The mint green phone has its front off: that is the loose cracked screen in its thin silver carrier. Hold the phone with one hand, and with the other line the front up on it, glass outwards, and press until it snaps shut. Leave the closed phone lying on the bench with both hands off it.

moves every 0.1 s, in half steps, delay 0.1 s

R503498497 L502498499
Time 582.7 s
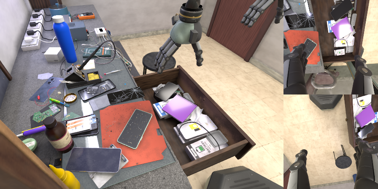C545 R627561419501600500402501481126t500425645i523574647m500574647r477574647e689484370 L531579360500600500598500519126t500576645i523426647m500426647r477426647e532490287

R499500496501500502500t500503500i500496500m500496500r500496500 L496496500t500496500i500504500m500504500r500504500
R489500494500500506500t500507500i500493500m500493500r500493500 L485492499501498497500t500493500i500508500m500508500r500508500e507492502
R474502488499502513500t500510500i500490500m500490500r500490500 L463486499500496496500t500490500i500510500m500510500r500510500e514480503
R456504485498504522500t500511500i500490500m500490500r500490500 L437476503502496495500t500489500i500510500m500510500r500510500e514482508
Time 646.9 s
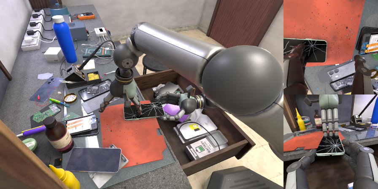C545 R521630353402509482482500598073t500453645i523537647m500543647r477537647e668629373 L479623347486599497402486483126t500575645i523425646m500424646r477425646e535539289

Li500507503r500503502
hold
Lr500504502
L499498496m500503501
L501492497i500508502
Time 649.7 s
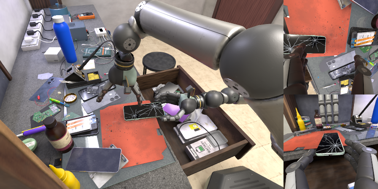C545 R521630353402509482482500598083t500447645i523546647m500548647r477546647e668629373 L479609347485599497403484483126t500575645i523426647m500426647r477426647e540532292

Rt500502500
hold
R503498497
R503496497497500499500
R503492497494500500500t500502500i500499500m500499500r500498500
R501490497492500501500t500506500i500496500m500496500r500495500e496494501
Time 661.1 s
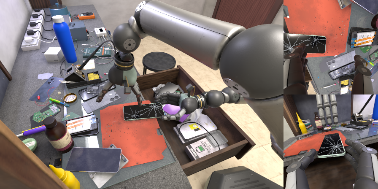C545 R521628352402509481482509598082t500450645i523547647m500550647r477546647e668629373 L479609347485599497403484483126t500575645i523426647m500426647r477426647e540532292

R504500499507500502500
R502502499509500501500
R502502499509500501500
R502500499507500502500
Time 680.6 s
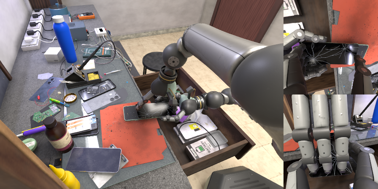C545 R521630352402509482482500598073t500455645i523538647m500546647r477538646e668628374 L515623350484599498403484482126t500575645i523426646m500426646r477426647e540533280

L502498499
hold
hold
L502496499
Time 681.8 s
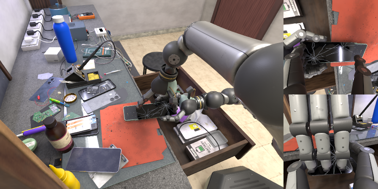C545 R521630352402509482482500598073t500455645i523538647m500546647r477538646e668628374 L515621350485599498403484483126t500575645i523426647m500426646r477426646e541532280

L480464493i500500499
L462474489500498500500
L447488486
L446506486500498500500i500499500
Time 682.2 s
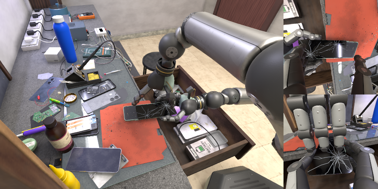C545 R521630352402509482482500598073t500455645i523538647m500546647r477538646e668628374 L510615349485599498403485482126t500575645i523427647m500426646r477426646e543530279

L453516490
L469524492
L487528494
L497522499
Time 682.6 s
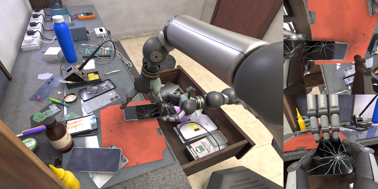C545 R521630352402509482482500598073t500455645i523538647m500546647r477538646e668628374 L499618346485599498403485481126t500575645i523426647m500426646r477426646e541533280

L500514500
L502510499
L503508497
L499504498
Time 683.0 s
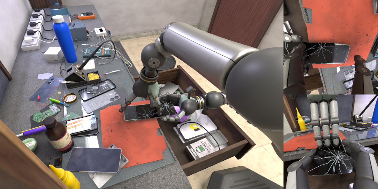C545 R521630352402509482482500598073t500455645i523538647m500546647r477538646e668628374 L499622346485599498403485481126t500575645i523426647m500426646r477426646e539535280

L497502497
L492502497m500500501r500500501
L488502496i500502501
L484502498
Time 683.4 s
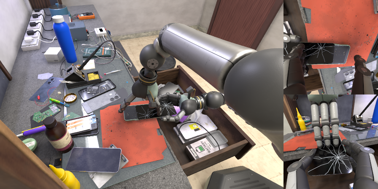C545 R521630352402509482482500598073t500455645i523538647m500546647r477538646e668628374 L498623346486599498403485481126t500575645i523424646m500425646r477425646e538535280

L482502498499502503500i500504501m500503501
L481500496i500505501
L486500497501502504500i500505502m500504501r500503501
L490502497i500504502
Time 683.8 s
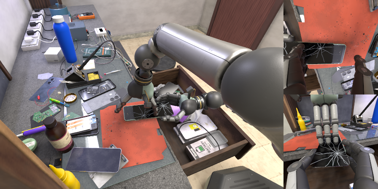C545 R521630352402509482482500598073t500455645i523538647m500546647r477538646e668628374 L494623346486599498403486482126t500575645i523425646m500425646r477425646e538535282

L492502497i500504502
L495502498499500503500i500505502r500502501
Lm500503502
hold
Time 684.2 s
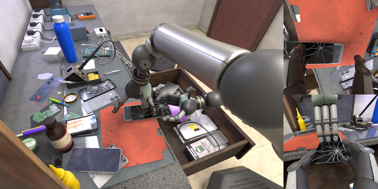C545 R521630352402509482482500598073t500455645i523538647m500546647r477538646e668628374 L492623346486599499403486483126t500575645i523425646m500426646r477426647e538536282

Li500505502
Li500505502m500503501
L499502498
L495502498r500502500
L490502497
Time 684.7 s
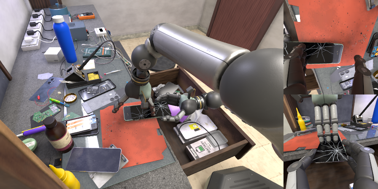C545 R521630352402509482482500598073t500455645i523538647m500546647r477538646e668628374 L492622346486599498402486483126t500575645i523426647m500426647r477426647e538536282

L488502496
L486502497500502504500m500502500
L483502496
L483502496r500499500
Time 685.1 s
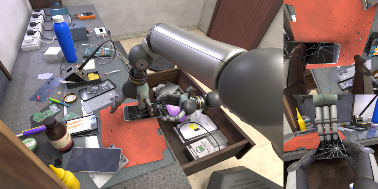C545 R521630352402509482482500598073t500455645i523538647m500546647r477538646e668628374 L489622345486599498402486483126t500575645i523426647m500426647r477427647e537536283

L486502497
L490502497
L493502498i500505502
hold
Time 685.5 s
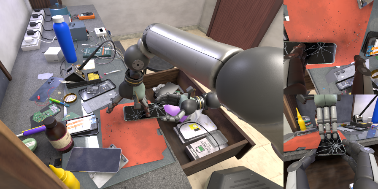C545 R521630352402509482482500598073t500455645i523538647m500546647r477538646e668628374 L487622345486599498402486484126t500575645i523425646m500427646r477426647e537536284

Li500506502
Lm500501501
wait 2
L499502498i500506502
L497502497
L497502497
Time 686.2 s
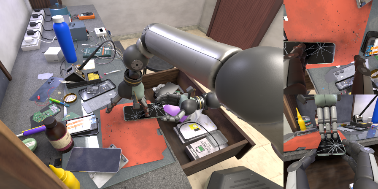C545 R521630352402509482482500598073t500455645i523538647m500546647r477538646e668628374 L486622345486599498402485484126t500575645i523426646m500426647r477426647e537536284

L497502497499502503500
L495504498
hold
hold
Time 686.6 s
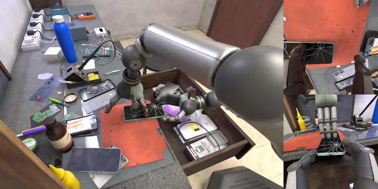C545 R521630352402509482482500598073t500455645i523538647m500546647r477538646e668628374 L485623345486599498402486485126t500575645i523428647m500426647r477426647e537536284

hold
L501506497
L501512497i500503501
L499520498
L499526498
L501532497i500503501
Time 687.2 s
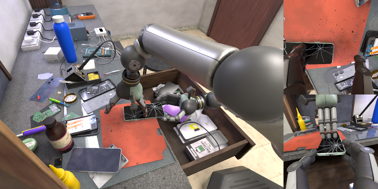C545 R521630352402509482482500598073t500455645i523538647m500546647r477538646e668628374 L485623345487599498402487485126t500575645i523427646m500426647r477426646e536537285

L501536497i500503502
L501540497
Rt500502500 L501542497i500502502
hold
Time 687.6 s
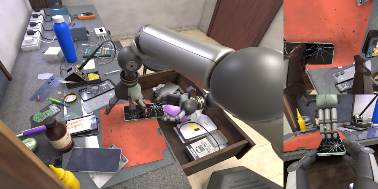C545 R521630352402509482482500598073t500455645i523538647m500546647r477538646e668628374 L484624345491600499401490486126t500575645i523427646m500426647r477426646e535537286

L502540495499498515500
hold
hold
R500498500 L502532495i500501501
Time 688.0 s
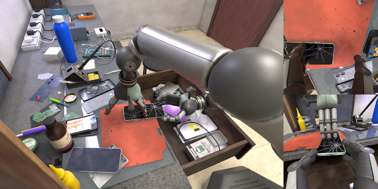C545 R521630352402509482482500598073t500455645i523538647m500546647r477538646e668628374 L484624345492600499401492486126t500575645i523427647m500426647r477426647e535538287

L502524495
L505516496
L505506496
L503502497
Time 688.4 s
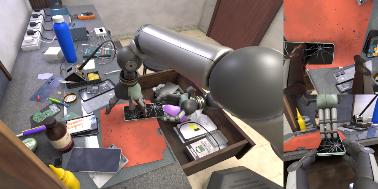C545 R521630352402509482482500598073t500455645i523538647m500546647r477538646e668628374 L485624345491600499401491486126t500575645i523428647m500426647r477426647e536537286

L503498497i500499500m500501500
R502498499 L503498497
hold
Li500499500
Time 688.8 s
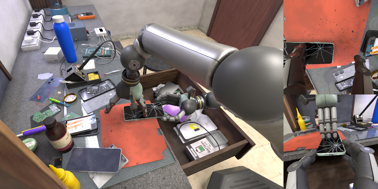C545 R521630352402509482482500598073t500455645i523538647m500546647r477538646e668628374 L485623345487599498402487485126t500575645i523427647m500427647r477426647e537537285

hold
Lm500499500
L504502499i500499499
L504500499
L506500500
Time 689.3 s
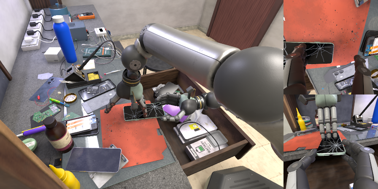C545 R521630352402509482482500598073t500455645i523538647m500546647r477538646e668628374 L485623345486599498402486485126t500575645i523427647m500426647r477426647e537536284

L509500501i500498499
L511500500
L511500500
L511500500i500497499
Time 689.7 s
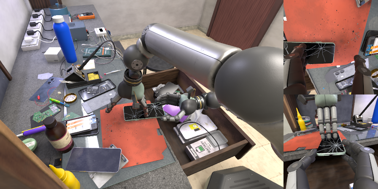C545 R521630352402509482482500598073t500455645i523538647m500546647r477538646e668628374 L486622345485599498402485485126t500575645i523427647m500426647r477426647e537536284

L511500500
hold
Li500498499
Lm500499499
hold
Rt500501500m500498500 Li500498499
Rm500499500 L502494499r500499500
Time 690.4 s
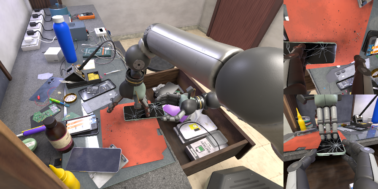C545 R521630352402509482482500598073t500455645i523538647m500546647r477538646e668628374 L487623345485599498402485485126t500575645i523426647m500427647r477426647e537536283

Rt500499500m500501500 L501490502m500498500
Ri500501500r500501500 L497488503m500499500
Rt500499500i500502500m500501500r500502500 L494490502i500501500
Rt500499500m500502500 L494496500m500501501r500501500
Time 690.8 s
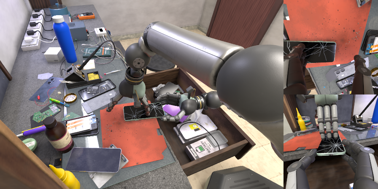C545 R521630352402509482482500598075t500454645i523538646m500546647r477538646e668628374 L486621346485599498402485485126t500575645i523424646m500425646r477425647e538535284

Rt500496500i500504500m500504500r500504500 L493502498i500501501
Rt500493500i500509500m500507500r500509500 L495506498
Rt500493500i500511500r500511500 L497508499m500501500
Rt500496500m500503500r500509500 L502506499i500501500
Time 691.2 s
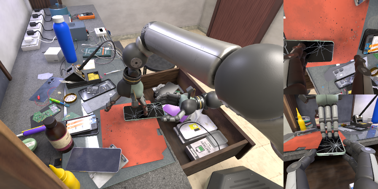C545 R521630352402509482482500598081t500451645i523542647m500550647r477542646e668628374 L485622346485599498402485485126t500575645i523425646m500425647r477426647e537536285

hold
Rm500499500 L508500499
Rm500498500 L511500500r500499500
L511500500
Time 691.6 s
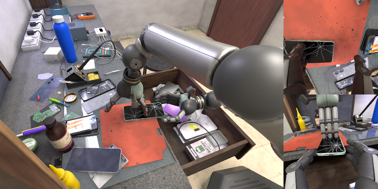C545 R521630352402509482482500598088t500447645i523550647m500553647r477550646e668628374 L485623346485599498402485485126t500575645i523426647m500426647r477427647e537536285

L511500500
hold
hold
hold
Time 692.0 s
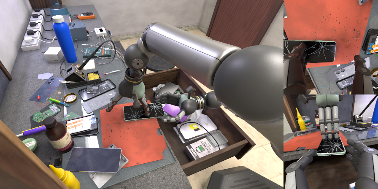C545 R521630352402509482482500598086t500447645i523551647m500551647r477550646e668628374 L486622347485599498402485485126t500575645i523427647m500427647r477426647e537536285

R513498501t500497500i500504500m500503500r500504500 L506492498i500498500
R527496503t500493500i500507500m500507500r500507500 L513480499
R543494505t500490500i500510500m500510500r500510500 L529470504
R554494507t500488500i500511500m500511500r500511500e547506527 L550470507i500501500
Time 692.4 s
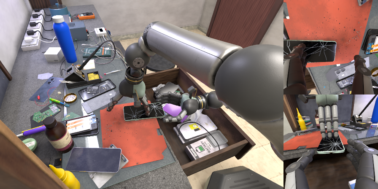C545 R523630352402509482482500598091t500445645i523554647m500554647r477554647e670629375 L487621347485599498402485485126t500575645i523425647m500426647r477426647e538535284

R566492509t500489500i500511500m500511500r500511500e557506532 L566480509500498500500e517482494
R571486512t500487500i500511500m500509500r500508501e561506530 L570494510
R578484513t500489500i500510500m500510500r500506501e567506530 L568506510
R580482512t500493500r500506500e571502529 L557512508
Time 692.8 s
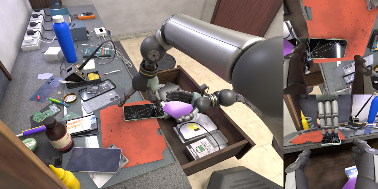C545 R537628355402509482482500598118t500432646i523567647m500567647r477567647e683631382 L500617349484599498403484484126t500575645i523426647m500426647r477426647e541532282

R580480512r500505500e571500524 L540522504
R573480511e565498520 L522526500
R554486507r500502500e548498514 L509524501
R534492504e531500508 L502518499
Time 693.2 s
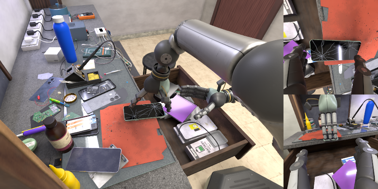C545 R553625358402509482482500598126t500425645i523574647m500574647r477574647e698631388 L508622351485599498403484484126t500575645i523426647m500426647r477426647e540533281

R518494502e514500503 L497510499
Re503500501 L495502498
L490498497
Rt500499500 L486496497
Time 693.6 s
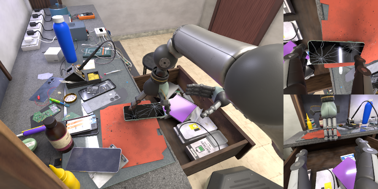C545 R558624359402509482482500598126t500425645i523574647m500574647r477574647e702631389 L508625351485599498402485484126t500575645i523426647m500426647r477426647e539534282

L484498498
L481498496
L480498497
Rt500501500 L478498498
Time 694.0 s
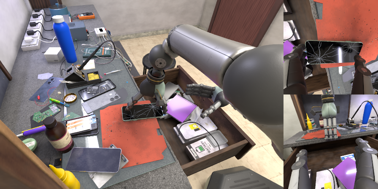C545 R558624359402509482482500598126t500424645i523574647m500574647r477574647e702631389 L504625350485599498402485484126t500575645i523426646m500426647r477426647e538535282

L478498498
L479498495
L481498496
L484496498i500501501
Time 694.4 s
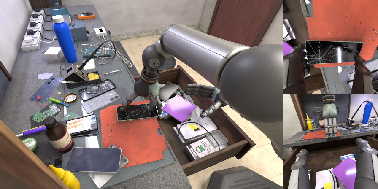C545 R558624359402509482482500598126t500425645i523574647m500574647r477574647e702631389 L499625350485599498402485484126t500575645i523425646m500426646r477425647e538535283

L490498497
L495498498m500501500
hold
Lr500501500
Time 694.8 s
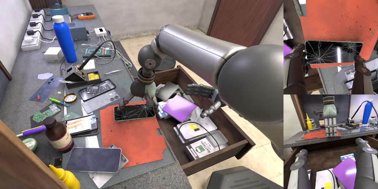C545 R558624359402509482482500598126t500425645i523574647m500574647r477574647e702631389 L496625350485599498402485484126t500575645i523425647m500425646r477425647e538535284

Li500502500
hold
L502496499i500502500m500501501
L506492500
L515484501
L520466501
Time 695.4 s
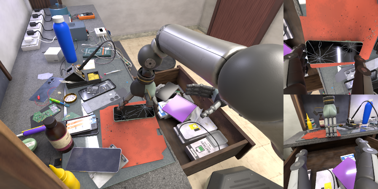C545 R558624359402509482482500598126t500425645i523574647m500574647r477574647e702631389 L496624350485599498402485484126t500575645i523427646m500426647r477426647e538535284

L519444499i500499500
L519424495
L522414490m500499500
L522414490
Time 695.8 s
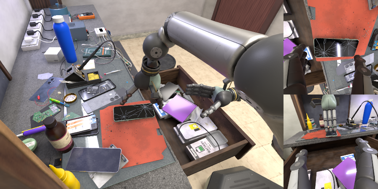C545 R558624359402509482482500598126t500425645i523574647m500574647r477574647e702631389 L500613350485599498402485484126t500575645i523426646m500427647r477426647e543530283

L518420491
L515440494
L511464496
L506484498
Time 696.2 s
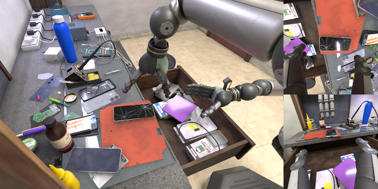C545 R558624359402509482482500598126t500425645i523574647m500574647r477574647e702631389 L504597348485599499402485484126t500575645i523426646m500425647r477426647e551524282

L501494497
hold
hold
hold
